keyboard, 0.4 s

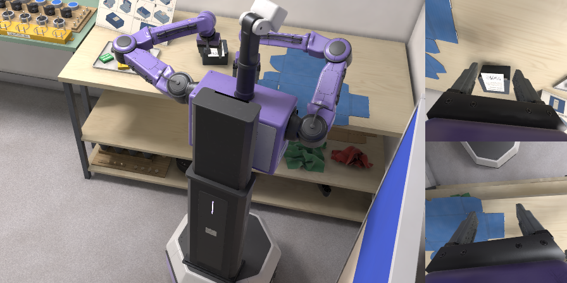R 179 1176 1528, 0 100 0, -100 0 9, 77. L 42 1196 1736, 15 94 32, -98 9 19, 71. Base. Camera 2081, 3 71 71, 100 -4 0

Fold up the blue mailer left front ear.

R> d93 f33 s2 e2 x63 L> d82 f36 s64 x29
